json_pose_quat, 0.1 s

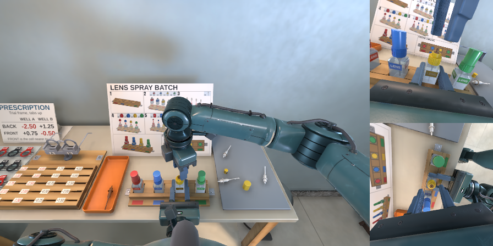R 402 15 933, -2 0 -100, -90 -44 2, 38. L 402 17 850, 100 2 -8, 2 -100 0, 31. Base. Head 0 40. Camera 114 0 1361, 76 0 -64, 0 -100 0
{"right": {"position": [0.402, 0.015, 0.933], "rotation": [0.007, 0.849, -0.529, -0.007], "gripper": 0.038}, "left": {"position": [0.402, 0.017, 0.850], "rotation": [0.006, -0.735, -0.008, -0.678], "gripper": 0.031}, "base": [0.000, 0.000, 0.000], "head": [0.001, 0.700]}

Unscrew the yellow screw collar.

{"right": {"position": [0.402, 0.017, 0.900], "rotation": [0.007, 0.819, -0.574, -0.007]}, "left": {"gripper": 0.021}, "head": [-0.001, 0.700]}
